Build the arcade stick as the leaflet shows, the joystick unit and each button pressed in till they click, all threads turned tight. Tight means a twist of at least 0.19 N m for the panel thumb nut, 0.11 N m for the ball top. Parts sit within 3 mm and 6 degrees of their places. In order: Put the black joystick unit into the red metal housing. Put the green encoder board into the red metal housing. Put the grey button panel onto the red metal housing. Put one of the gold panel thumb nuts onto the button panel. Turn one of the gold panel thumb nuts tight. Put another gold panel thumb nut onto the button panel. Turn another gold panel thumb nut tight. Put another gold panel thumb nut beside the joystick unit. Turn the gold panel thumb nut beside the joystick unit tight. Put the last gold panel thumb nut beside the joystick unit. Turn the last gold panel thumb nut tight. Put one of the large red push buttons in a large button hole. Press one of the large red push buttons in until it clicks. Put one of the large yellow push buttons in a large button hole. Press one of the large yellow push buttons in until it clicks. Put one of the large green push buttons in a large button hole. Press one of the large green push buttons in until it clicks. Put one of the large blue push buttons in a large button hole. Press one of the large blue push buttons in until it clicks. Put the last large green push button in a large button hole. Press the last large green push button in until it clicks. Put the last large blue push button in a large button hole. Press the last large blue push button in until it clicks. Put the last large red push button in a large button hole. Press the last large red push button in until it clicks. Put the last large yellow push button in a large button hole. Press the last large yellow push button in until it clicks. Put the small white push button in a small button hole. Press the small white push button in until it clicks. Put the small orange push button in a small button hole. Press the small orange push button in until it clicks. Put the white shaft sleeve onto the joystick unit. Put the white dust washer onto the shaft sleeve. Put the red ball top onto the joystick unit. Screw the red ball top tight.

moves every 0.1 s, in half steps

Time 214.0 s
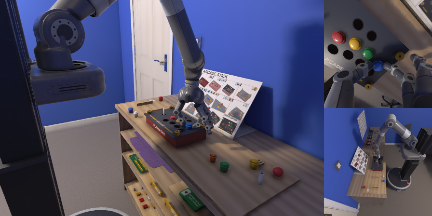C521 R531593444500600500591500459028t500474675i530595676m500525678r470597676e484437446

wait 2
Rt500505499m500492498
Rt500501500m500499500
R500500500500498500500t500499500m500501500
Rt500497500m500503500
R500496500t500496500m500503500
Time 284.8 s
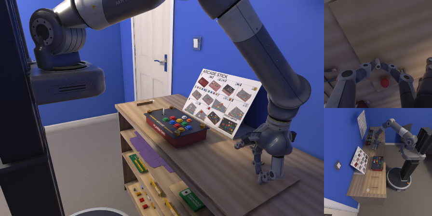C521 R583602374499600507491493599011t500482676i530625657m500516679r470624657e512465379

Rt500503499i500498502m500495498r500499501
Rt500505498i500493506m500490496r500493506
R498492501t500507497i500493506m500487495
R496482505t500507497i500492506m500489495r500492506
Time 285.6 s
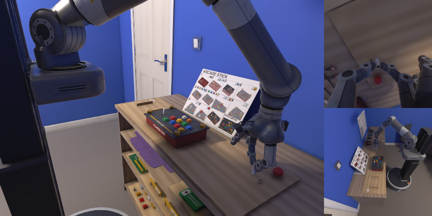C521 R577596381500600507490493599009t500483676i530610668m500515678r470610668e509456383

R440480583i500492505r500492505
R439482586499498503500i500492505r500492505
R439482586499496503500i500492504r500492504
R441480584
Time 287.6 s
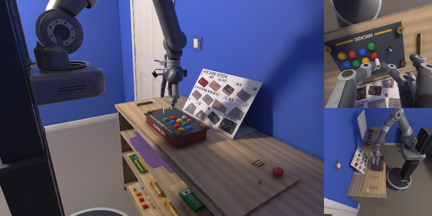C521 R511575475499600507479493598008t500483676i530594676m500514678r470595676e473422435

R460488554501498502500e470496532
R475492536e483498518
R489496516e494500506
hold
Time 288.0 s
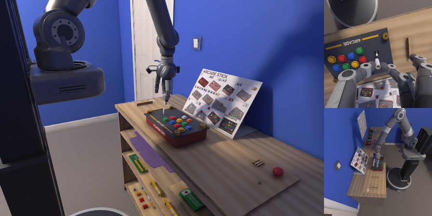C521 R505573484498600507478493597008t500483676i530594676m500514678r470595676e469421440

hold
hold
R498504501
R496508500
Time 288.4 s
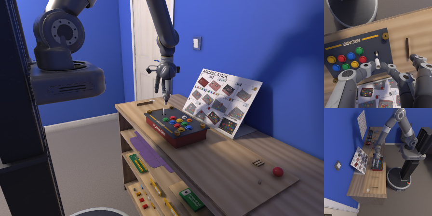C521 R505573484498600507478493597008t500483676i530594676m500514678r470595676e469421440

R492514498503500501500
R491518496504500502500
R493520497
R496518498501500502500
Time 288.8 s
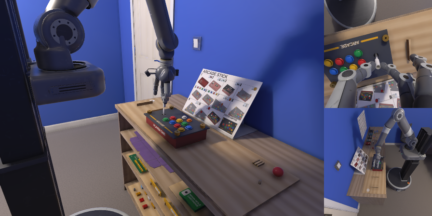C521 R503577483497600509478491597008t500483676i530594676m500514678r470595676e471423440

R497518499
R500518500
R500520500
R500522500
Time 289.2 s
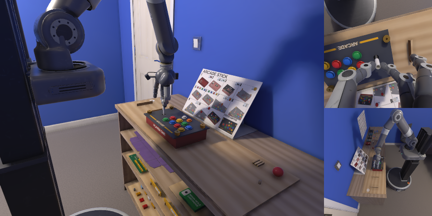C521 R503581484497600509478491597008t500483676i530594676m500514678r470595676e474426442

R500526500
R500530500
R500532500
R500530500
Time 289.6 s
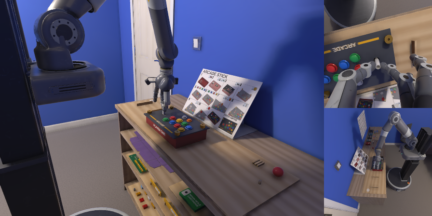C521 R503588484496600509478491597008t500483676i530594676m500514678r470595676e477430444

R500522500
R500514500
hold
hold
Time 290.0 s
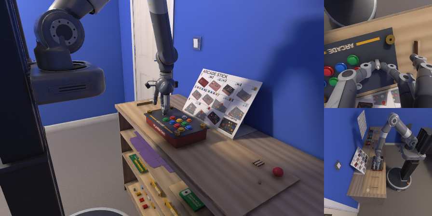C521 R503591484497600509478490597008t500483676i530594676m500514678r470595676e479432446

hold
R499500498500498500500t500504499m500494498
Rt500499500m500499500
R500500500t500498500m500501500
Rt500497500m500503500
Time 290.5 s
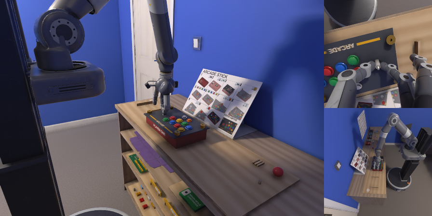C521 R503591483497600509478490597011t500481676i530594676m500516679r470595676e479432446

Rt500497500m500504500
Rt500493500i500509496m500508500r500508496
Ri500519490r500517491
Rr500517490
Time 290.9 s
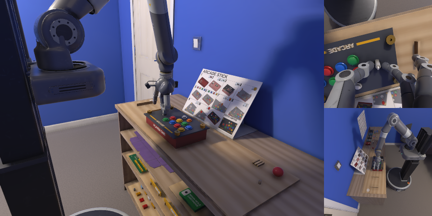C521 R503591484497600509478490597024t500475676i530603672m500522679r470603672e479432446

Ri500518488r500516489
R500496500i500512491r500514490
R500488500i500510492
R500478500i500506495r500506495
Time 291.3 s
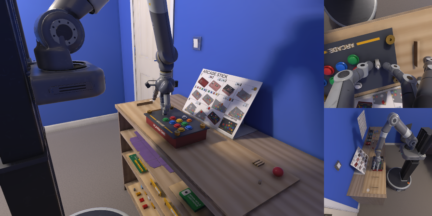C521 R503590484497600509478490597027t500474676i530621660m500524679r470622659e479432445

R500466500r500502498
R500464500r500502498
R500472500r500504496
R500484500
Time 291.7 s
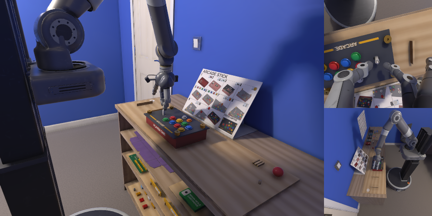C521 R503583484497600509477490597027t500473676i530624657m500524679r470622659e475427442

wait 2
Rr500504496
hold
Rt500497501m500503501
Rt500483505m500517504
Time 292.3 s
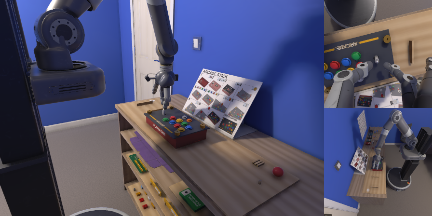C521 R503582484497600509477490597031t500472677i530624657m500526679r470622659e475427442

Rt500459506m500540505
Rt500445501m500555500
Rt500451496m500546496
Rt500470494m500529494
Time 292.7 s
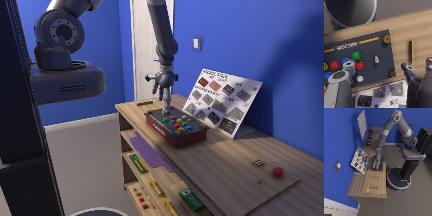C521 R503582484497600509478490597142t500418680i530624657m500583681r470622659e475427442

Rt500483494
hold
hold
R498498508500504500500t500506499m500493499r500503497
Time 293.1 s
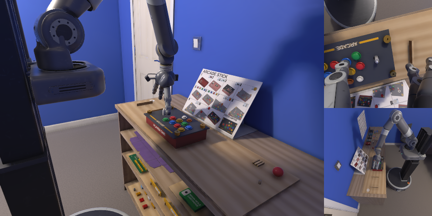C521 R503582484497600509478490597152t500408676i530624657m500590679r470622659e475427442

R495496522500510500500t500511500m500488500
R491494543499516498500t500511499m500489499
R488492558497524499500t500510499m500490499r500503497
R486490567497528499500t500508500m500489500
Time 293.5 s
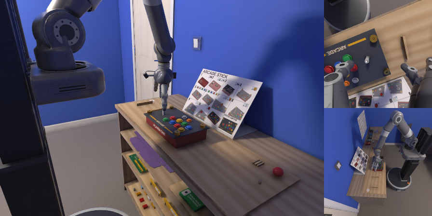C521 R501581494498600508493492599129t500422676i530624657m500574678r470621660e470427448

R486490569497528499500t500507500m500488500
R484490570499528498500t500506500m500488500
R485490572499530498500t500507500m500488500
R485490572498530501500t500507500m500488500
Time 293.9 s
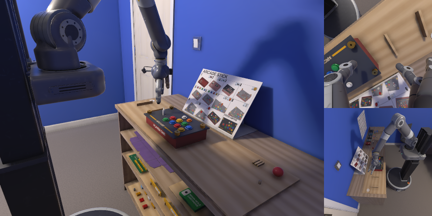C521 R497579510500600507516493599107t500429676i530624657m500559678r470620661e462430458

R484490570498528501500t500508500m500488500
R486490569499528498500t500509500m500488499
R487488571499530498500t500509500m500488493
R484490570498530501500t500510499m500488487
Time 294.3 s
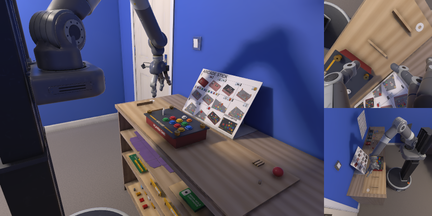C521 R494576525501600505538495592081t500439676i530624657m500543674r470620661e454434467

R486490569498528501500t500510499m500488484
R487490571499528498500t500510500m500491489
R485490572499528498500t500509498m500496494e465534540
R484490570498528501500t500512491m500498499e469536537
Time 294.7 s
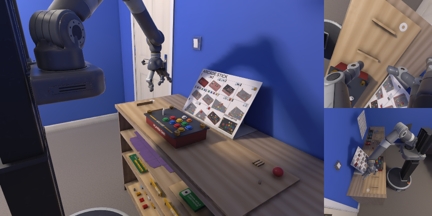C521 R491574541502600503558496582059t500450675i530624657m500532660r470620661e447441476

R486490569498530501500t500512487m500499500
R487490571500530500500t500512484
R487492571500530500500t500508494m500498499
R487492571501528502500t500500503i500496504m500495498r500501499
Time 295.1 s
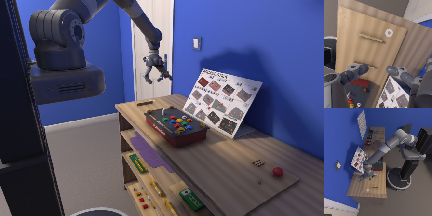C521 R488572557502600501575498566043t500465660i530624657m500531660r470620661e442450483

R486490569501528502500t500497502i500501500m500501500r500504496
R486490569500530500500t500501496m500502501
R487490571498528501500t500503495
R487492568499528503500t500500499m500498499
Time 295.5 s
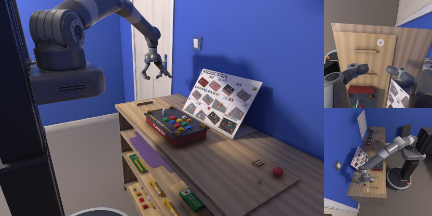C521 R484570573501600500588500548043t500465659i530623659m500531660r470620661e441464490

R491492562501526502500t500501501i500499501m500495498r500502498
R490494546503518501500t500499500i500502498m500499500r500505495
R494496529502512499500t500502498i500501499m500498500r500504496
R498498515i500502498m500503501r500503497
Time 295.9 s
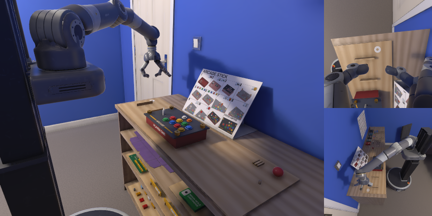C521 R482569581501600500594500535040t500465659i530622659m500529659r470618662e443477493

R500498504i500503497
R502498499501500502500r500503497
hold
hold
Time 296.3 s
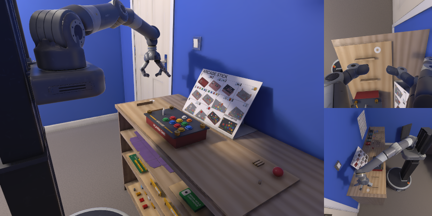C521 R483568582500600500594500535042t500466658i530622659m500531660r470616665e444477493

R500502500
R500508500r500506495e498510501
R500520500e498522501
R500536500e498534501
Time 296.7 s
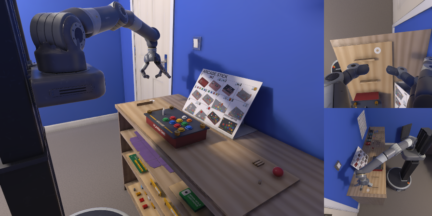C521 R482572582500600500594500535042t500466658i530622659m500531660r470618663e444480493

R500546500r500505496e500540500
R499546498r500505496e500540500
R502540499r500505496e500540500
R500534500r500504496e500538500
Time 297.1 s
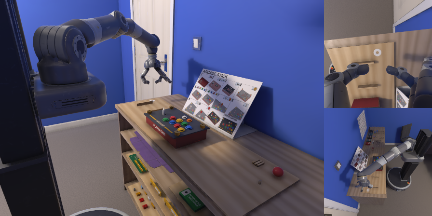C521 R482582582500600500594500535042t500466658i530622659m500531660r470623659e444489494

R500538500e500540500
R500540500r500503497e500540500
R500538500r500505496e500538500
R502538499r500503497e500538500
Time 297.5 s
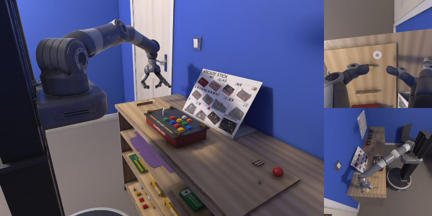C521 R482590582500600500594500535042t500466658i530622659m500531660r470624658e444498494

R502536499r500502498e500538500
R500538500e500538500
R500532500e500534500
R499522498e499528498
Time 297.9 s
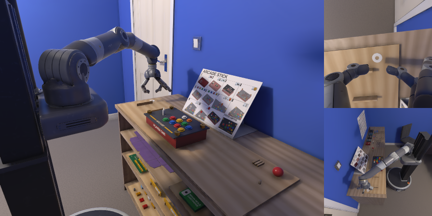C521 R483598582500600500594500535042t500466658i530622659m500531660r470625657e444506494

hold
hold
R500498500
hold
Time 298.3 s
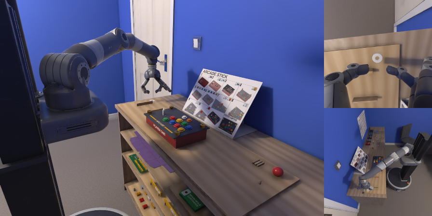C521 R482598582500600500594500535042t500466658i530622659m500531660r470625657e444507493

hold
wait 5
R500508500
R498514501
R497526502
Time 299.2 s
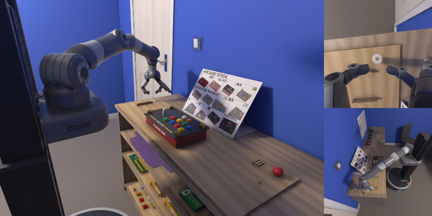C521 R482600582500600500594500535042t500466658i530622659m500531660r470625657e444509494

R498536501
R499544498
R499546498
R500538500
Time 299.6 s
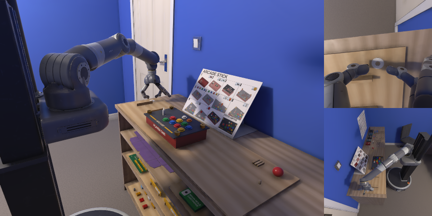C521 R482609582500600500594500535042t500466658i530622659m500531660r470625657e444514494

R500528500
R500518500
R500510500
Rm500501501
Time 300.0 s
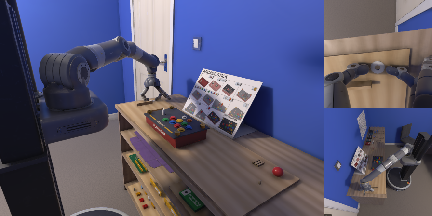C521 R482613582500600500594500535042t500466657i530622659m500531659r470625657e445516495

hold
Rt500505500i500502498m500497501
Rt500506500m500496501
hold
Rt500504500i500503497m500495500
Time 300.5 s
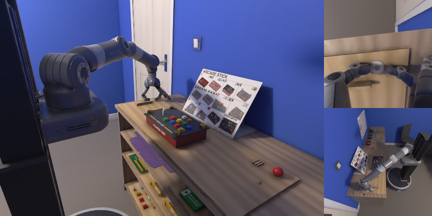C521 R482613582500600500594500535035t500470658i530621660m500529660r470625657e445516495

Rt500503500
Rm500495500
Rt500497500m500496500
R500504500m500499501
